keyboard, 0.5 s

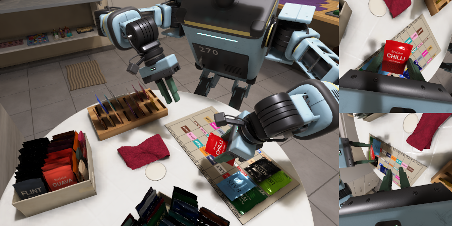R 9 387 505, 41 84 -35, -79 52 33, 19. L 149 458 370, -31 89 33, 38 -21 90, 63. Base. Camera 570, 0 66 75, 100 0 0

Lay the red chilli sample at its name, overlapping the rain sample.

R> a95 f30 w89 i4 q28 j12 L> d16 f42 s13 k11 q31 l19 x3
